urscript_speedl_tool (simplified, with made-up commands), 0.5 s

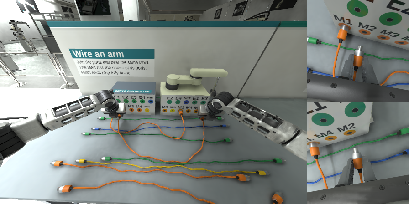R 288 426 434, 4 89 46, 100 0 -8, 20. L -204 428 455, -1 88 47, 100 0 1, 19. Base. Head 3 36. Camera 499, 0 59 81, 100 0 0

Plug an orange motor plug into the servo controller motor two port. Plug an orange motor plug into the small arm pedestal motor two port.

right: speedl(in_tool([0.042, -0.008, 0.062, 0.03, -0.01, -0.06]), a=5)
right: rq_move(255)
left: speedl(in_tool([0.034, 0.004, 0.055, -0.03, -0.01, 0.05]), a=5)
left: rq_move(255)
set_base([0.000, 0.000, 0.000])
set_head([0.00, 0.00])
